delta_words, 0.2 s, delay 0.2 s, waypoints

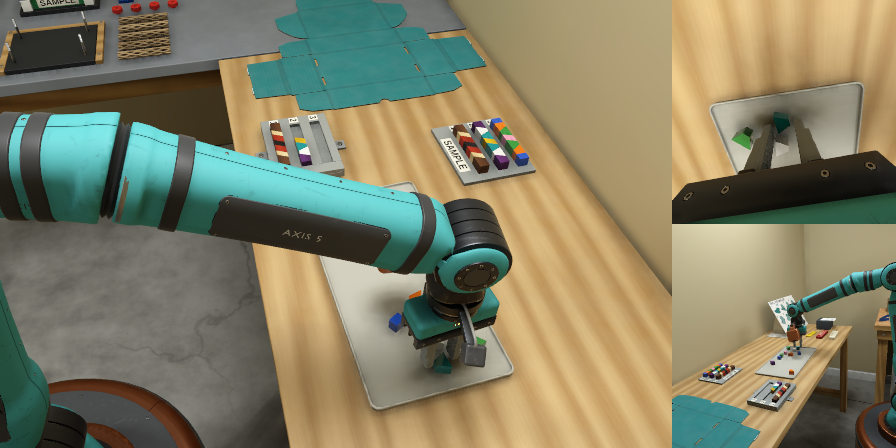R 141 725 441, -1 100 0, -94 -1 -35, 29. Camera 758, 0 73 69, 100 0 0

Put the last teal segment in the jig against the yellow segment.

R down 7 tipaway 0
